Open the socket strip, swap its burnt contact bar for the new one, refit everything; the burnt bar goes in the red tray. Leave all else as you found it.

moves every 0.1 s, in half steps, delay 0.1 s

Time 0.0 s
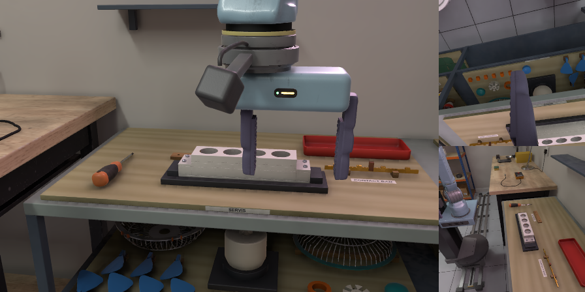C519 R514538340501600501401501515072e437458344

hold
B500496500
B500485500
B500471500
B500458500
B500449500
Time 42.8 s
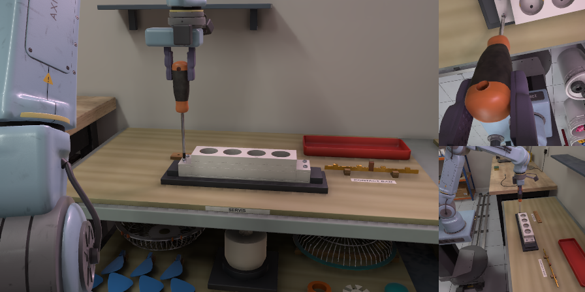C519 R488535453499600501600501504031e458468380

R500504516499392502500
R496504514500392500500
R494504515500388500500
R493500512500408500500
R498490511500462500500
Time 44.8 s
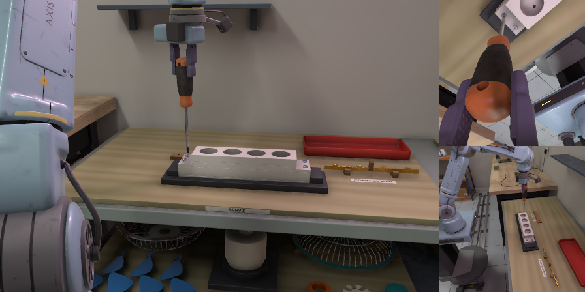C519 R488534459500600501577501436031e453472386

R500500500
hold
hold
R500502500
R498504499
R498508499
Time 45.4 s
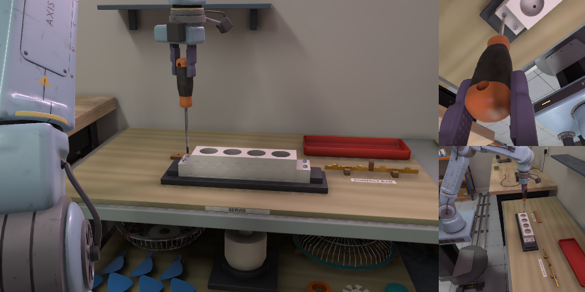C519 R488534458499600501577501437031e453472386

R500510500
R502508501
R500506500
hold
hold
R504506505500456500500
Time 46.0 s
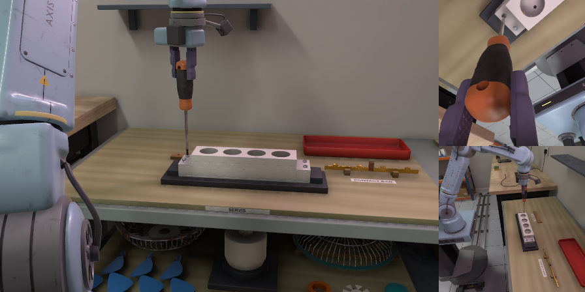C519 R488535458499600502577502437031e453472386

R507506511500410500500
R508506514499394502500
R505506515499390502500
R502504515500392500500
R498504515500392500500
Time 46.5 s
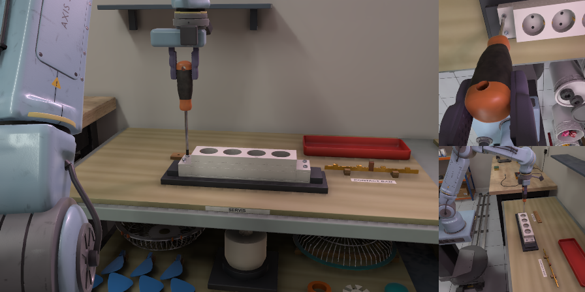C519 R490536461499600501600501505031e459472387

R496504514500390500500
R495504513500392500500
R492504514500390500500
R489504510500390500500
R486504508500386500500
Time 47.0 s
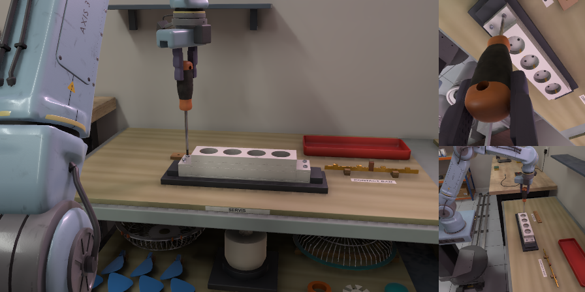C519 R488535465499600500548501588031e465473388

R485504505500386500500
R485504502500386500500
R486504496502386501500
R487504495502386501500
R488504493502386501500
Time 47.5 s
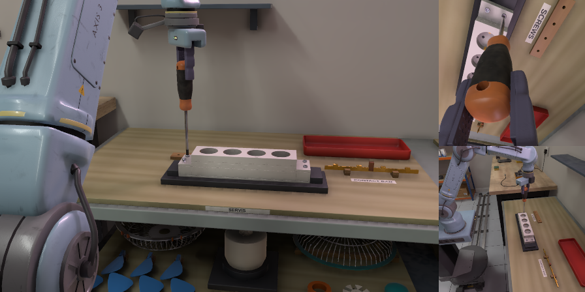C519 R484535465500600499438501579031e470473386

R489504491500390500500
R493504489502392501500
R496504486501392503500
R498504487501390503500
R499504486502390501500
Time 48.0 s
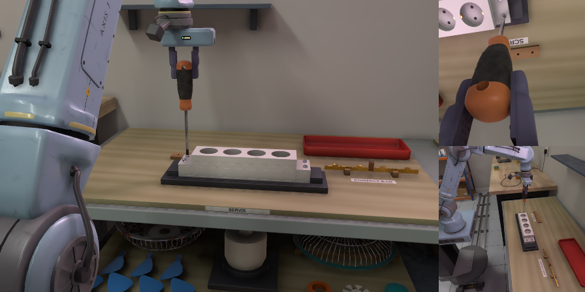C519 R482535462501600500401501487031e474471382

R504504486502392501500
R507504488501392503500e528496484
R509504489499394502500e530498488
R510504492502398501500
R511504493502398501500
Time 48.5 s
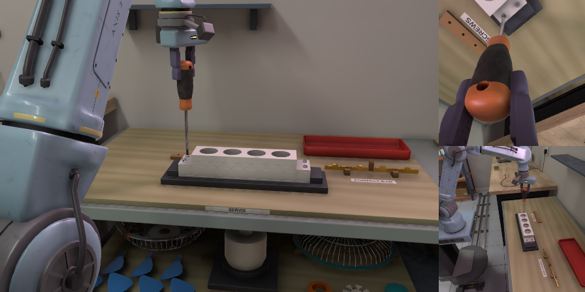C519 R483535458501600501457501410031e480469378

R514504496499394502500
R514504499499398502500
R515504502501396503500
R514504504501396503500
R513502505499406502500
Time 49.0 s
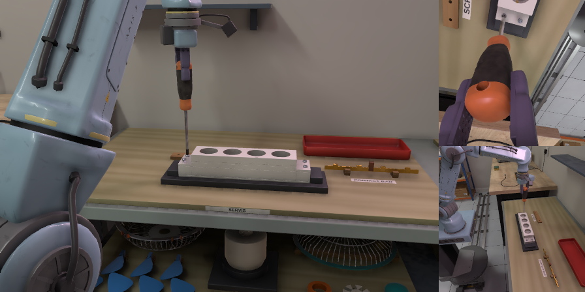C519 R487535458500600501550501414031e487471377

R507494504500442500500
R503488499502492501500
R493490496500546500500
R489496496500584500500
R486498496500598500500
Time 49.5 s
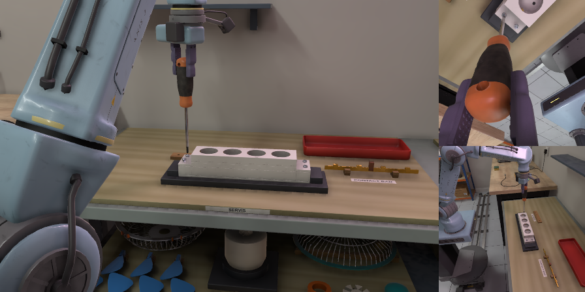C519 R487534458500600501559501419031e486470377

R488498497500598500500
R487500502498600499500
R486500504498600499500
R487500506501602498500
R489500510501602498500
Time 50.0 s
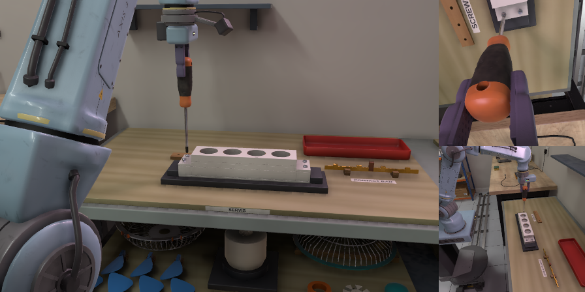C519 R484534458500600501469501405031e479469378

R491500511500604500500
R493500512500602500500
R495500513500602500500
R496500514498602499500e490508517
R501500514498608499500
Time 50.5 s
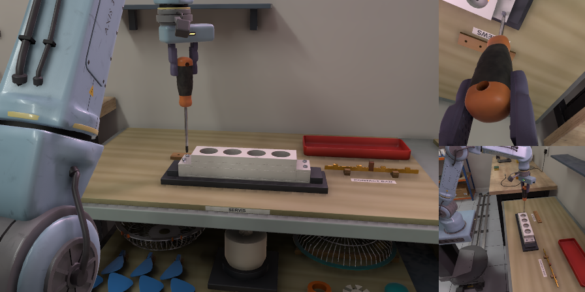C519 R482534461501600501407501462031e475470381

R505500515500608500500
R506500513500608500500
R510500511498606499500
R511502509500610500500
R514500508501612498500
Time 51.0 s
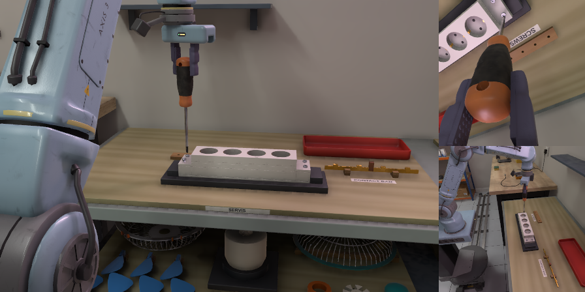C519 R483534464500600499419500559031e471472385

R514498504500610500500
R515500502500610500500
R515500498500614500500
R515500495500614500500
R512500491498610499500
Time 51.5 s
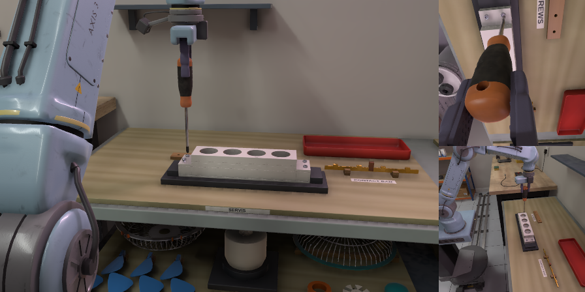C519 R487534465499600500524500597031e466473388

R512500488498608499500
R507500488500606500500
R506500485500606500500
R502500485501606498500e483494490
R499498486501608498500
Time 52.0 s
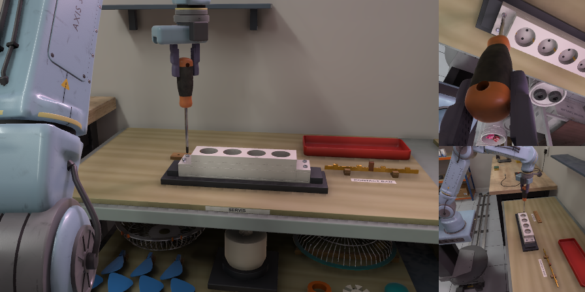C519 R490534462499600500595501530031e461472387

R496498484500608500500
R492500486500606500500
R493500489501600498500
R494506494500562500500
R498512499500522500500
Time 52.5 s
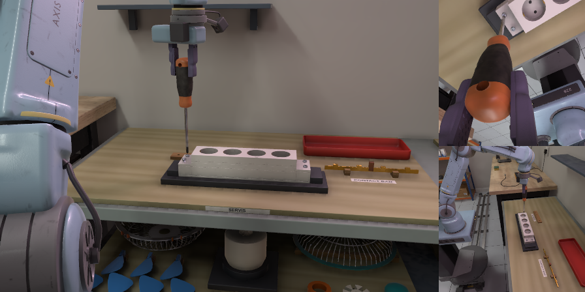C519 R488534459499600501580501440031e454472386

R500510500
hold
hold
hold
R504504505500454500500
